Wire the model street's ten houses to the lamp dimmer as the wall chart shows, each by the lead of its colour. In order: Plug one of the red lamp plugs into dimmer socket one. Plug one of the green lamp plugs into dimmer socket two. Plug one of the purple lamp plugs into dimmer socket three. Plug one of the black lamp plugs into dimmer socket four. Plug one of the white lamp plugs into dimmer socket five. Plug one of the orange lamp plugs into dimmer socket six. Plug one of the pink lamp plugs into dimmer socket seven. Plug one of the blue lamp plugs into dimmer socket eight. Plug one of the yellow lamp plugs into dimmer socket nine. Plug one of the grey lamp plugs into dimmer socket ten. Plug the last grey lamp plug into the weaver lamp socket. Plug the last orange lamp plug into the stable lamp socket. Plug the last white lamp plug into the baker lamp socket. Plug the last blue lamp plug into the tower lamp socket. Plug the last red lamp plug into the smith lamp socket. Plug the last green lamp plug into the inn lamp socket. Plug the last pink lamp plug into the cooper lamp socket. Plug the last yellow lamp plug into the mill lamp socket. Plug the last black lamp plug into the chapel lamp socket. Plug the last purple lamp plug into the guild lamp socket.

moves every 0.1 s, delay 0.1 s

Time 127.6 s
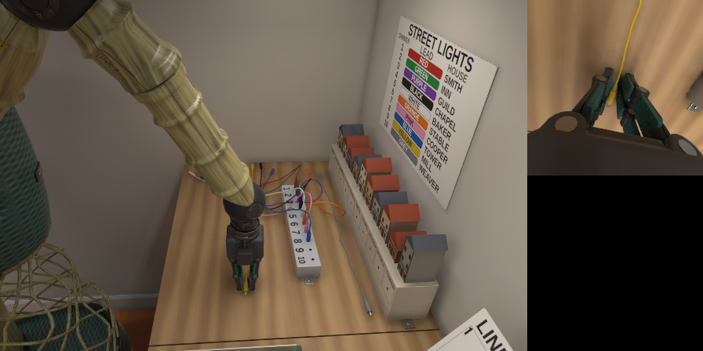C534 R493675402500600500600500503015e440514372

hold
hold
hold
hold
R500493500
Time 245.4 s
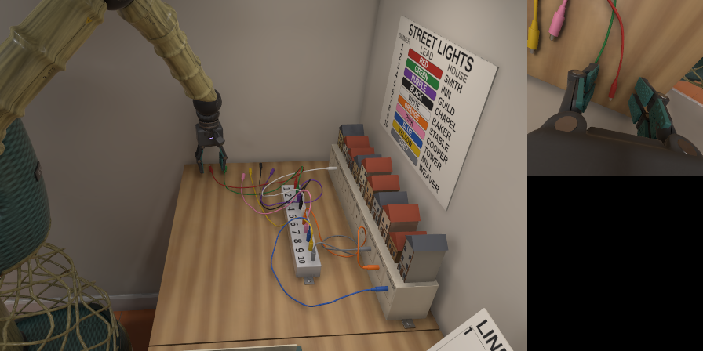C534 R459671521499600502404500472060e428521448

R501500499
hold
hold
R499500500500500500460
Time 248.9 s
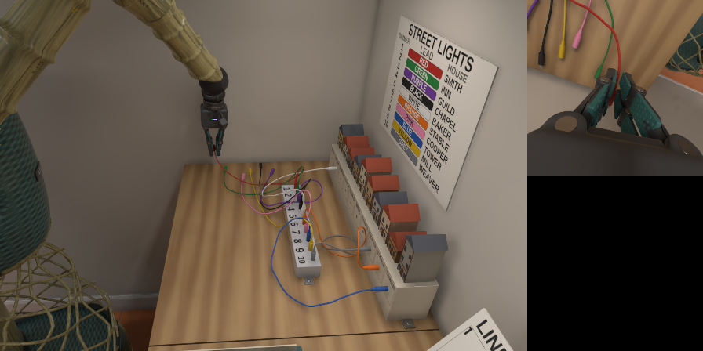C534 R465647518493600502401494487010e426511434

R537461486496524507500
R548477482495528507500
R558491478494532506500
R563499476494534504500
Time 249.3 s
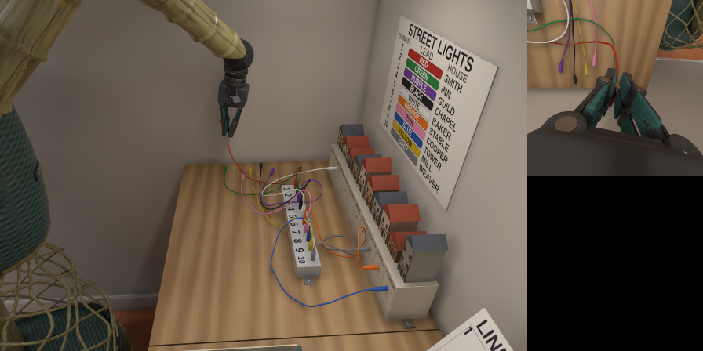C534 R483632511484599501405484526010e430512430

R565502475493535501500
R566501474493536499500
R565501475494535496500
R564502475494534494500
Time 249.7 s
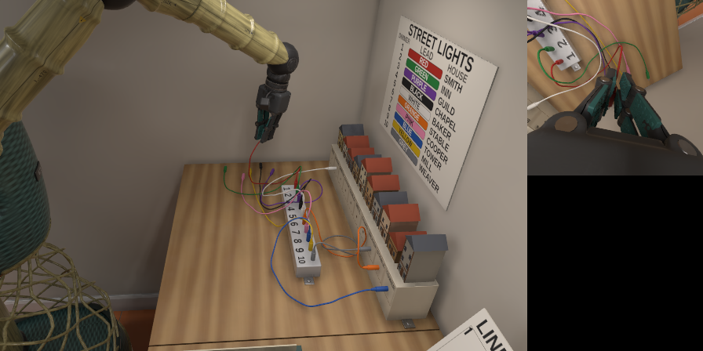C534 R511632500482598501432487572010e438522433

R561505477495533492500
R556512479496532490500
R545528483497527490500
R533542487499522491500
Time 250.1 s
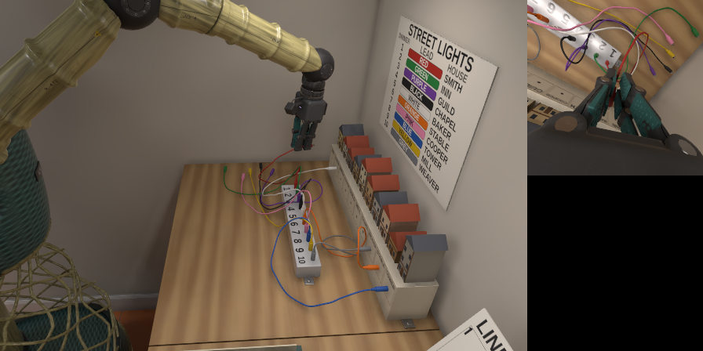C534 R536636490494600501472498596010e443531437

R522550492499516493500
R512548495499510495500
R505536499
R501522500500501498500
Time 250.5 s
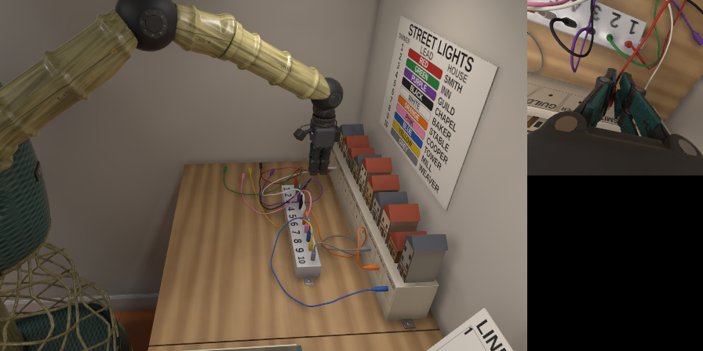C534 R544655487502600500492500600010e448541441

R499510500
hold
hold
R500500500
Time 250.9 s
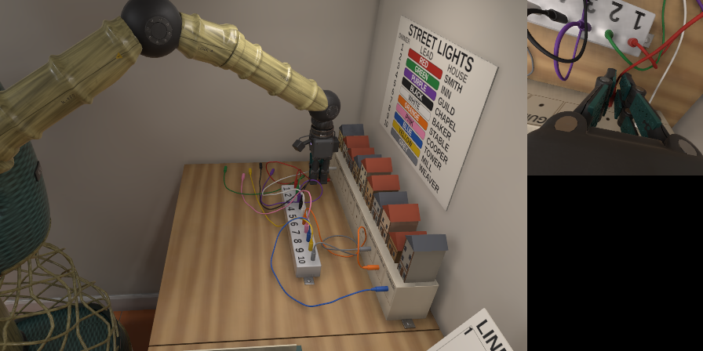C534 R544659487503600500493500600010e448542442

hold
R501500500
R503500501
R505500502
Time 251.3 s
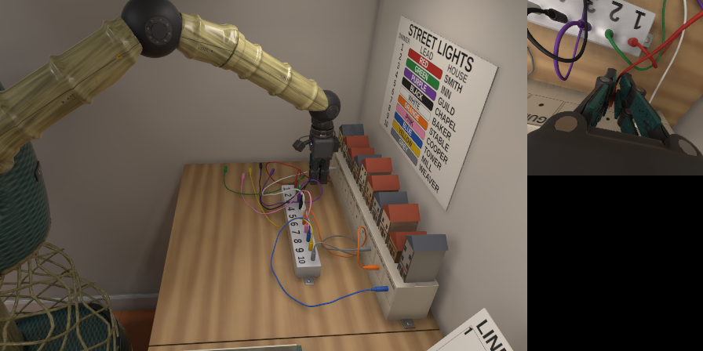C534 R545659487503600500492500600010e448543442

R505500502
R505500502
R505499502
R505500502
